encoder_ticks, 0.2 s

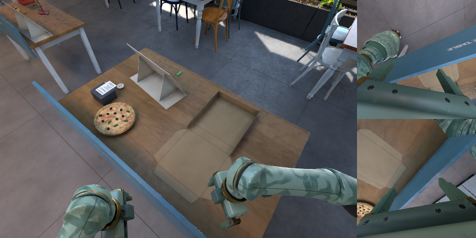R joints 115 3 -85 78 143 -110 21, 464 74 314, -1 15 -99, -100 -2 1, 110. L joints 111 64 -80 97 154 -131 -5, 472 345 314, 1 -17 -99, 100 2 0, 110. Torso joints 300. Base. Camera 362 222 924, 58 -12 -80, -20 -98 0
3356,2080,1080,2936,3673,798,2291,110,3307,2777,1137,3149,3795,561,1995,110,300,0,0,2048

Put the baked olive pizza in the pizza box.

3356,2081,1080,2936,3673,798,2291,110,3307,2777,1137,3150,3795,561,1995,110,300,-5,31,2030
